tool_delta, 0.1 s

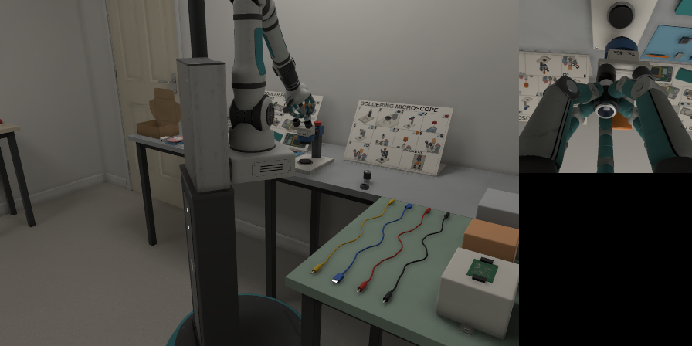R 183 314 1609, 38 79 48, -14 -46 88, 24, tips 0 -18 146, 18 -6 146, 12 17 147, -13 18 146, -19 -6 147. Base. Camera 1336, -1 34 94, 100 2 0

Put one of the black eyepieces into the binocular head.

R501497505499499500485t500519489i476507484m483477482r514478484l526511482
